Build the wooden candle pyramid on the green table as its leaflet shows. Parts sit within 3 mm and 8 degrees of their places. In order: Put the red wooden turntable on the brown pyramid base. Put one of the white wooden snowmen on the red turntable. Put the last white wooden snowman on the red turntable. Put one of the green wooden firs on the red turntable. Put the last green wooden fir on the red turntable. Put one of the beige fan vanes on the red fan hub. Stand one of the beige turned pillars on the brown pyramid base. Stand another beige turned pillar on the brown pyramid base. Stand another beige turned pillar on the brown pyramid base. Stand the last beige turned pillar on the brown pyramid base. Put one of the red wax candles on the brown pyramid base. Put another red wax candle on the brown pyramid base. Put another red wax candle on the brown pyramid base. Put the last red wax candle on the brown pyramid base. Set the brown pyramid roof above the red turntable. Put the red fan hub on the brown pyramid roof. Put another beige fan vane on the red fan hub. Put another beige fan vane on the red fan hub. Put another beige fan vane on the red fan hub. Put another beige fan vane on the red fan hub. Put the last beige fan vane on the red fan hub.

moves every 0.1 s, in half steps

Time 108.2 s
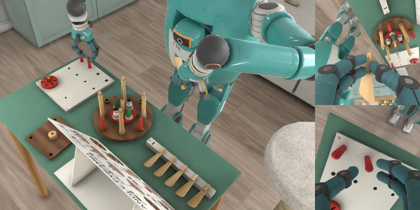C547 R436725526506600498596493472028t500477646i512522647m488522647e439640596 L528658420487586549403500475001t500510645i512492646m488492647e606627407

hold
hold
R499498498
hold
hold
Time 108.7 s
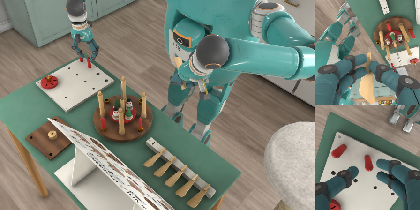C547 R436725526506600498596493472028t500477646i512522647m488522647e439640596 L528657420487586549403500475001t500510645i512492646m488492647e606627407

hold
R503510501t500505500i500495500m500495500
R503520501
R503524501t500505500i500495500m500494500
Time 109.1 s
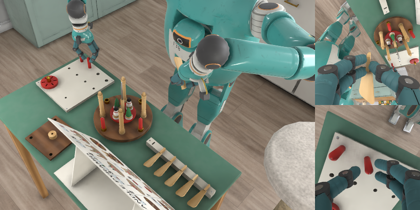C547 R436728526506600498596493472021t500481646i512518647m488519647e439641596 L528657420487586549403500475001t500510645i512492646m488492647e606627407

R500522500t500505500i500495500m500494500
R500516500t500505500i500495500m500494500
R500508500t500505500i500495500m500494500
R500504500t500505500i500495500m500494500
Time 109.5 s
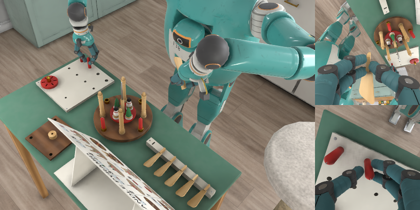C547 R436730526506600498596493472009t500486646i512513647m488512647e438643595 L528657420487586549403500475001t500510645i512492646m488492647e606627407

Rt500505500i500495500m500494500
Rt500505500i500495500m500494500
Rt500500499i500499500m500494500
Rt500504498i500497498m500496498
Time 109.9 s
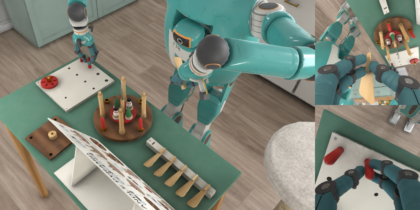C547 R436731526506600498596493472005t500488646i512511647m488508648e438643595 L528657420487586549403500475001t500510645i512492646m488492647e606627407

Rt500509496i500494497m500494497
Rt500511495i500493497m500495496
Rt500508497i500495498m500496498
Rt500508497i500494498m500495498
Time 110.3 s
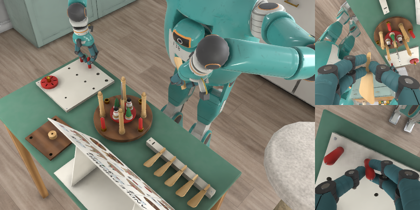C547 R436731526506600498596493472002t500490645i512510646m488508647e438643595 L528657420487586549403500475001t500510645i512492646m488492647e606627407

R500496500
R500480500i500493498
R503462497i500493497m500494497
R516448486500504500500
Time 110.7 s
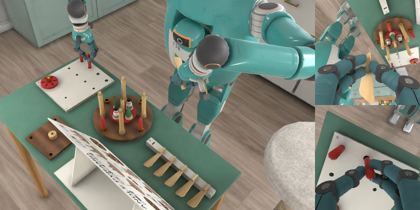C547 R437725525506600498596493472002t500490645i512510647m488508647e439641596 L528657420487586549403500475001t500510645i512492646m488492647e606627407

R530442471499506498500t500508496i500492497
R550442454500508500500t500509496
R564444440500510500500
R573450433500512500500
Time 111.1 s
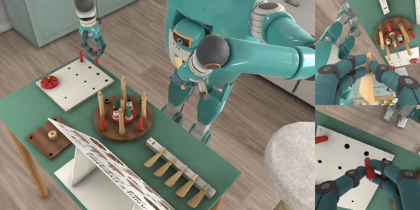C547 R449713515506600497594493465002t500490645i512510647m488507646e436642591 L528658420487586549403500475001t500510645i512492646m488492647e606627407

R576458430500514500500t500509496m500494498
R577468428500514500500e473534406
R579474427499514498500t500510496i500491497e479530395
R581478426499514498500m500493497
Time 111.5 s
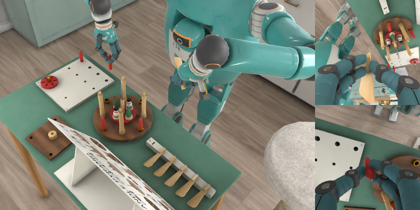C547 R465706499506600496590493456002t500490645i512510647m488508647e431649571 L528657420487586549403500475001t500510645i512492646m488492647e606627407

R581482426500514500500i500491496
R583490426502514499500
R583496426499514498500
R581504426499514498500
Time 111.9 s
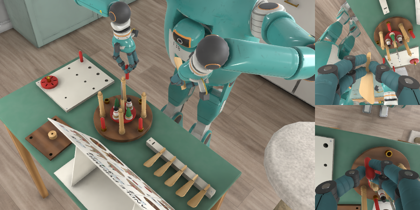C547 R483704483506600496585493447002t500490645i512510646m488507646e432655544 L528658419487586549403500475001t500510645i512492646m488492647e606627407

R578516431499514498500
R562542445500510500500
R540566463500506500500
R521570480497504499500
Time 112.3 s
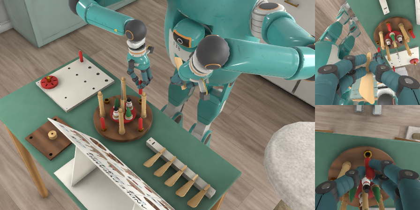C547 R495715472506600497581493441002t500490645i512510646m488507646e438662526 L528658419487586549403500475001t500510645i512492646m488492647e606627407

R507556496
R501530502
R498510501
hold
